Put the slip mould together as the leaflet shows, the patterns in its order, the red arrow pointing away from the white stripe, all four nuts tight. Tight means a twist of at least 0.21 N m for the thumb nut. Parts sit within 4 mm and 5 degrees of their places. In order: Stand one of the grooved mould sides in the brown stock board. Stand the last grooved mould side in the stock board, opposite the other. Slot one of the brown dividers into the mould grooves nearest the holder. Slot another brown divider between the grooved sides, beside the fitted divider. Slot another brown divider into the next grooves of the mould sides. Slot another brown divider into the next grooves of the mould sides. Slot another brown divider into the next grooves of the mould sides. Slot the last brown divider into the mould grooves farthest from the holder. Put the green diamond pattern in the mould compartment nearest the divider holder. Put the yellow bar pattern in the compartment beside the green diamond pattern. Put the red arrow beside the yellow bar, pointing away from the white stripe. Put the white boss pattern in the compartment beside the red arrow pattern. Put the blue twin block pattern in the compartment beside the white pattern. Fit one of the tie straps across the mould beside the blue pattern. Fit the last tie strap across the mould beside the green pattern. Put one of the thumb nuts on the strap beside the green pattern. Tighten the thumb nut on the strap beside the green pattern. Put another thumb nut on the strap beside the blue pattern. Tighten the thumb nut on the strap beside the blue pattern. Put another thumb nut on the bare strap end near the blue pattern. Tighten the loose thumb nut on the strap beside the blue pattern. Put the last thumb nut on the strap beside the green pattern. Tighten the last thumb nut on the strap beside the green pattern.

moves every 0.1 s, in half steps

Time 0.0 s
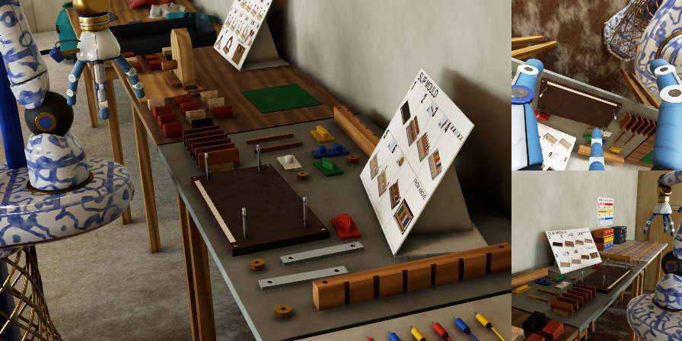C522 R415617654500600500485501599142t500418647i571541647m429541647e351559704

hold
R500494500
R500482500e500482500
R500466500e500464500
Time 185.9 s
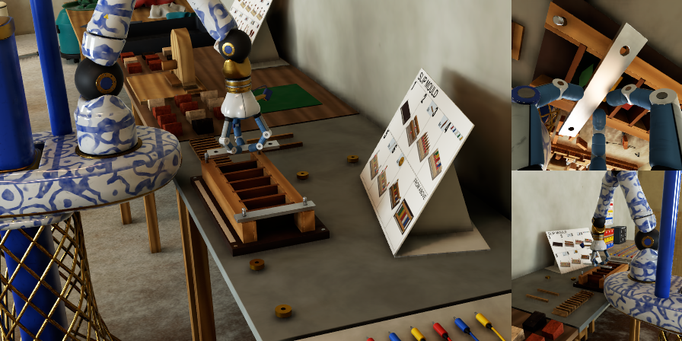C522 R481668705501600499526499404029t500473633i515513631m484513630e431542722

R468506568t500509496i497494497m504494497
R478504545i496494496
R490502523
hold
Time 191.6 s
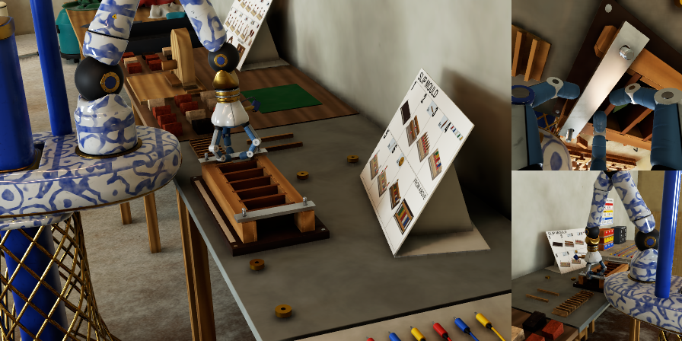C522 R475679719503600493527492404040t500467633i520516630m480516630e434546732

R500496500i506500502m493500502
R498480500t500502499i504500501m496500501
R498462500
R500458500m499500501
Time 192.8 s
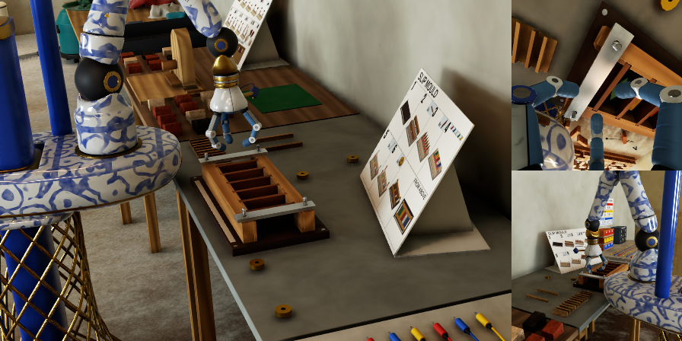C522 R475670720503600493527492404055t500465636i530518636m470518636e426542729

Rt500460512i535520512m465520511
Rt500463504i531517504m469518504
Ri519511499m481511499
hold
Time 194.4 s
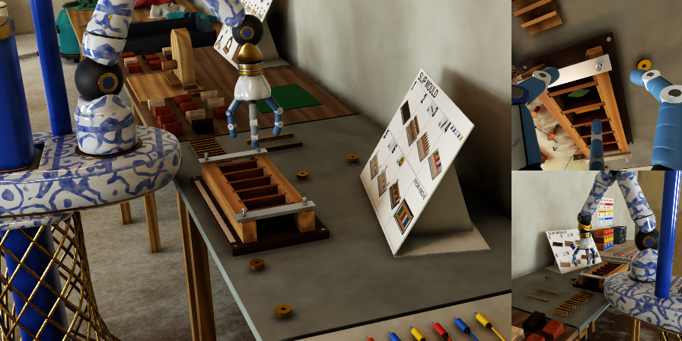C522 R491664720501600495590497457099t500439647i547528647m451528647e433544726

R563510500503404505500t500508500i490494500m510494500
R563510500503404505500t500508500i490494500m510494500
R563510500504404503500t500508500i490494500m510494500
R561510500504404503500t500508500i489494500m511494500
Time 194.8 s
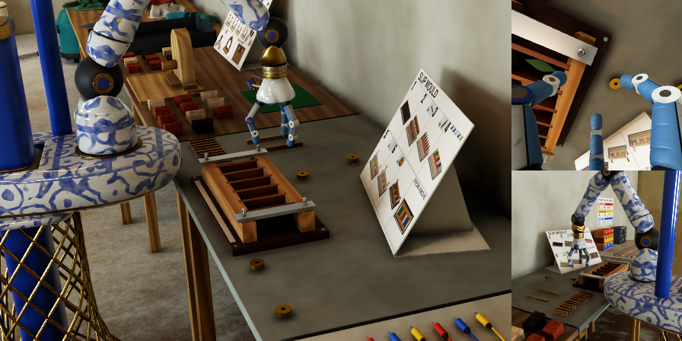C522 R504666720500600497597501525074t500449647i536521647m463521647e444549723

R563510500504404501500t500510500i495497500m510494500e545528485
R555524501504416501500t500512500i495497500m505497500
R542548501502434500500t500512500i497498500m504498500
R526558500502458500500t500503499i495497499m505497499
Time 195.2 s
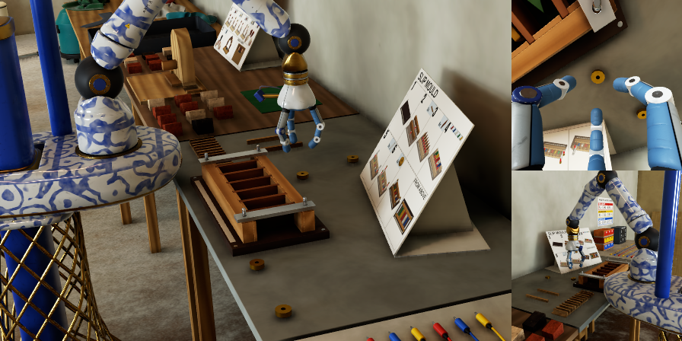C522 R515670720499600499569501572055t500461647i529517647m471516647e455556720

R512550500502480498500t500509497i486492495m514492495
R502532500500494498500t500505500i499500500m500500499
R498514500t500507499i494497498m505497498
Rt500500501i506504502m493504502
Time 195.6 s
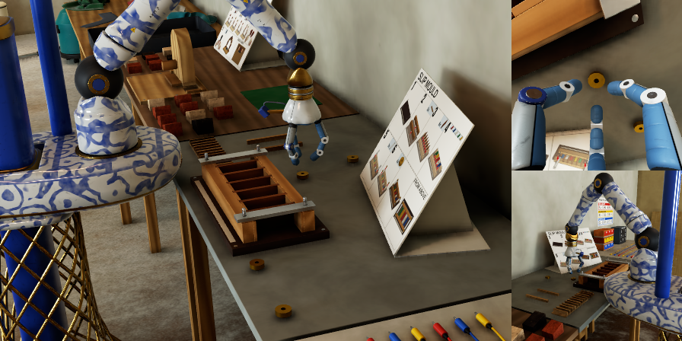C522 R517679720499600499558501581038t500470646i522513645m478513645e459560720

hold
hold
R498522500
R494544499502500498500
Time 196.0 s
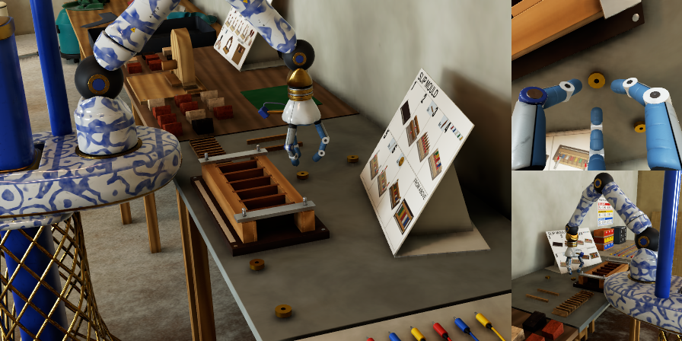C522 R517681720500600500559501581045t500469646i526515646m473515646e460561720

R496550499i501500500
R498542500
R498524500
R498508500
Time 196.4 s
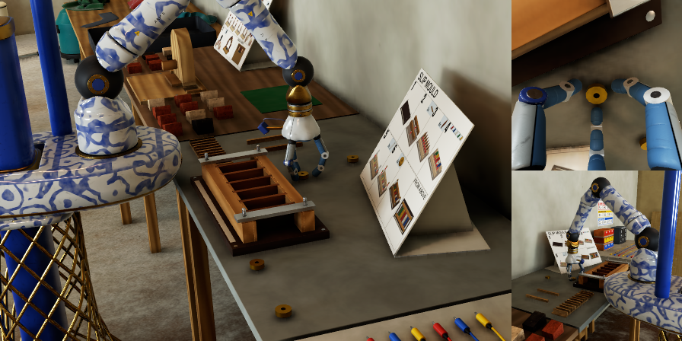C522 R517690720500600501559500581046t500469646i527516646m473515646e464565719

R498500500
hold
Rt500502500i498499500m502499500
R500500500t500508500i493496500m507496500
Rt500507500i495497500m505497500
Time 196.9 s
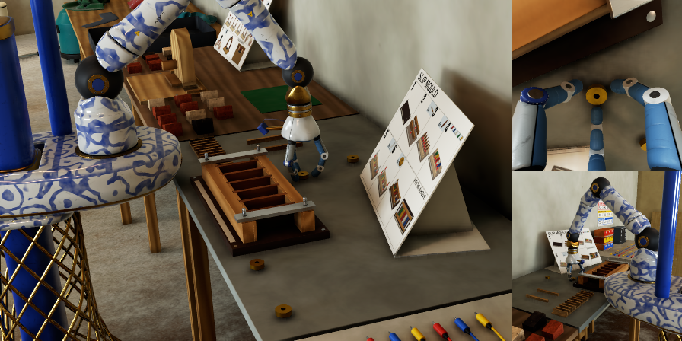C522 R517690720500600501559499581041t500472646i525514647m475514646e464565719

Rt500506498i491495497m509495497
Rt500501500i499499500m501499500
Rt500503501i497498501m503498501
hold
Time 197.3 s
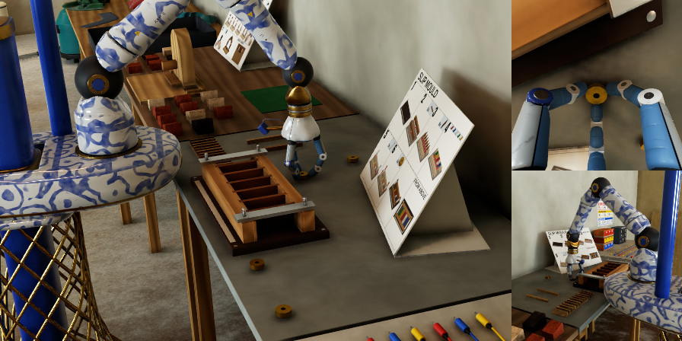C522 R517690720500600501559499581030t500477646i520511646m480511646e464565719

Rt500501500i498499500m502499500
R500500500t500509496i489494494m511494494
Rt500512494i485491492m515492492
Rt500509496i489494494m511494494
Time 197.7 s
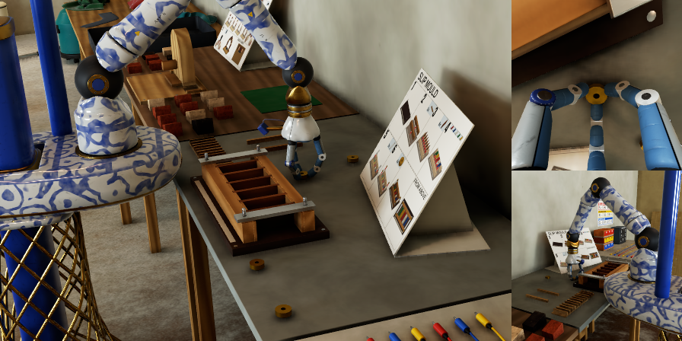C522 R517690720500600501559499581024t500480646i517510646m483510645e464565719

R500500500t500510496i487492494m512493494
Rt500511495i486491493m514492493
Rt500512495i485491492m515491492
hold
hold
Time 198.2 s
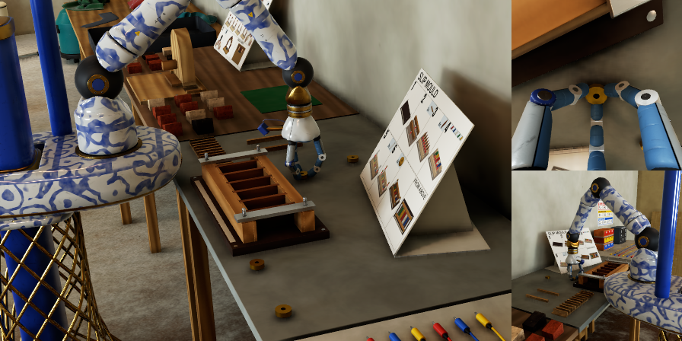C522 R517690720500600501559499581023t500480646i516510646m483510645e464565719

R498476500500498500500
R494452501500492500500
R483438503500472500500
R472438508500450500500
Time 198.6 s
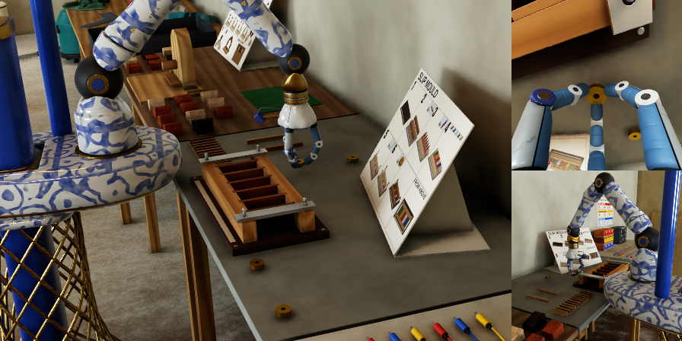C522 R514680721501600500547499588023t500480646i516510646m483510645e459560718

R460438510500424500500
R449438512500406502500
R445440513500398502500
R445442513500396502500i486490492m514491492
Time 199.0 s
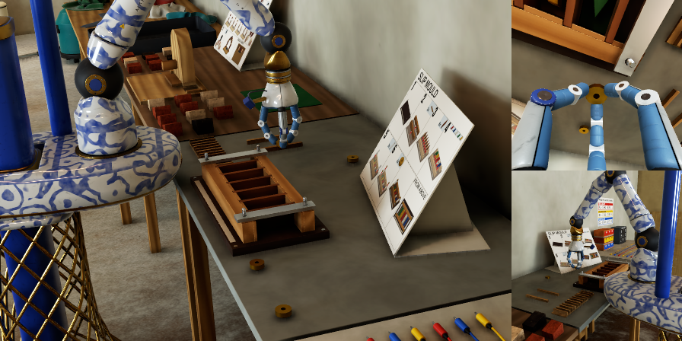C522 R504667723501600500481500598023t500480646i516510646m483510645e447550714

R443442513502396502500
R445446513502398502500
R449474512500408502500
R460504510500424502500
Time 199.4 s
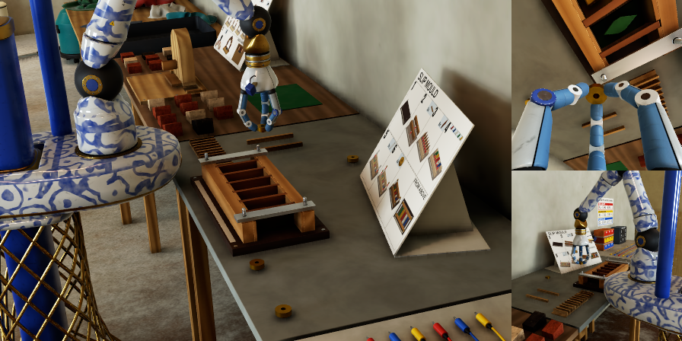C522 R493660726500600500422500563023t500480646i517510646m483509645e434543710

R477528506502454502500
R491534503502482502500
R498524500
R500508500500500500500
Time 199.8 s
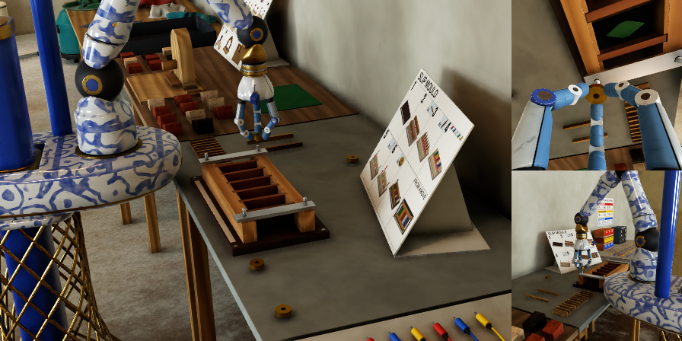C522 R491665726499600500414499551023t500480646i517510646m483509645e436544710

hold
R500500500
R500502500
R500512500i486490492m513491493
